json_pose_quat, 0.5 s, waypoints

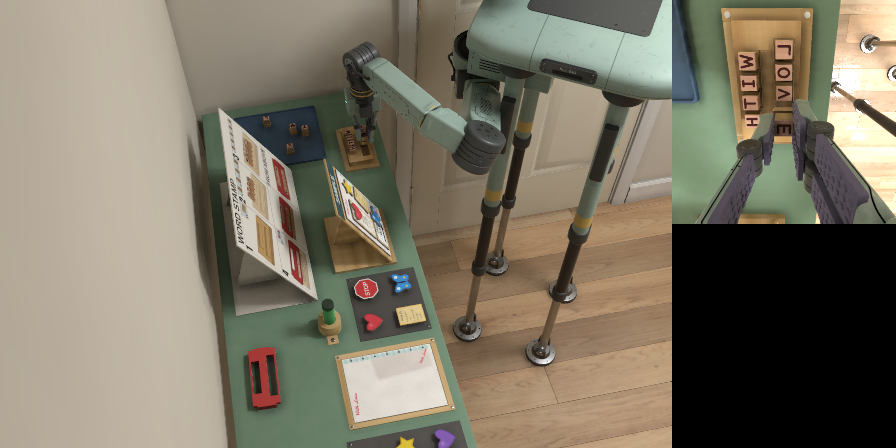R 453 208 878, 0 0 -100, -81 -59 0, 15. Base. Camera -168 1501 2316, 30 -54 -79, -90 -43 -5
{"arm": {"position": [0.453, 0.208, 0.878], "rotation": [0.002, 0.891, -0.455, -0.001], "gripper": 0.015}, "base": [0.000, 0.000, 0.000]}

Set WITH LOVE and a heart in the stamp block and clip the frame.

{"arm": {"position": [0.453, 0.208, 0.869], "rotation": [0.000, 0.887, -0.462, 0.001], "gripper": 0.009}, "base": [0.000, 0.000, -0.001]}
